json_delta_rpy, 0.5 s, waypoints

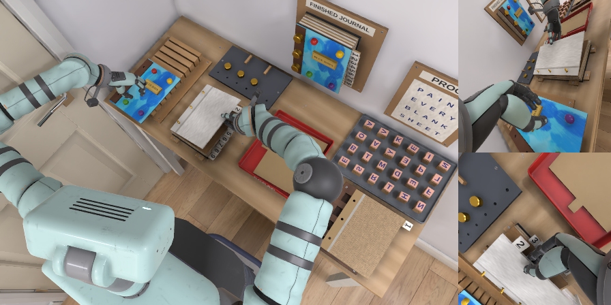R 501 152 72, 6 93 -35, -2 -35 -94, 3, tips 12 29 105, 20 44 106, 5 45 106. L 414 424 120, -1 0 -100, -83 55 0, 21, tips 13 -23 104, 20 -56 105, 5 -56 105. Base. Camera 163 -223 1029, 24 29 -92, 54 -83 -12

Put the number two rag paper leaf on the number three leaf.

{"right": {"position": {"x": 45.1, "y": -14.8, "z": -11.1}, "rotation": {"roll": -16.4, "pitch": 1.5, "yaw": -0.5}, "grip": 0.26, "thumb": {"thumb_x": 0.7, "thumb_y": -7.1, "thumb_z": -0.8}, "index": {"index_x": -0.4, "index_y": 12.8, "index_z": -1.3}, "middle": {"middle_x": 0.0, "middle_y": 10.7, "middle_z": -0.6}}, "left": {"position": {"x": 1.1, "y": 0.1, "z": -0.5}, "rotation": {"roll": 0.0, "pitch": 0.1, "yaw": 0.0}, "thumb": {"thumb_x": 0.1, "thumb_y": 0.4, "thumb_z": -0.2}, "index": {"index_x": -0.1, "index_y": -0.3, "index_z": 0.2}, "middle": {"middle_x": 0.0, "middle_y": -0.9, "middle_z": -0.1}}, "base": {"forward": 0.1, "left": 0.1, "turn_left": 0.0}}
